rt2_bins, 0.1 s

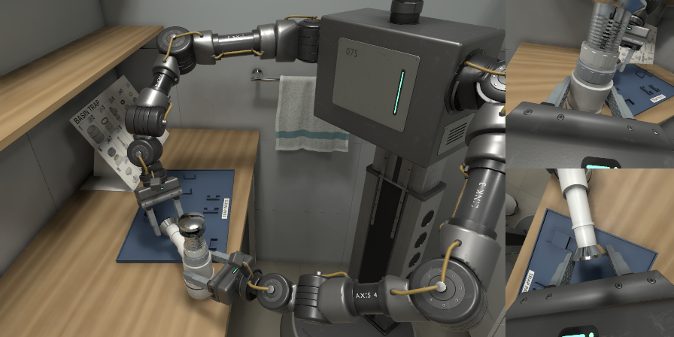R 579 -232 77, 1 42 -91, 100 -3 0, 58. L 583 -56 85, 40 -91 -13, -92 -40 0, 65. Base. Camera 815 502 729, -48 -69 -54, -81 58 -2

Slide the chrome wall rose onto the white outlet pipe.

0 128 130 128 133 128 128 143 128 128 128 128 128 128 128 128 128 128
